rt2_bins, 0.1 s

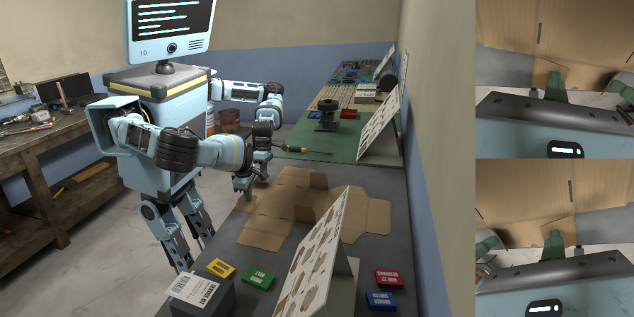R 353 -62 924, -1 20 -98, 2 -98 -20, 0. L 353 93 923, 1 -19 -98, 1 -98 19, 0. Base. Camera 780 -952 1548, -41 81 -42, 90 42 -9

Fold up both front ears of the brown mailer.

0 128 129 122 128 128 128 255 128 127 122 128 128 128 255 128 128 128
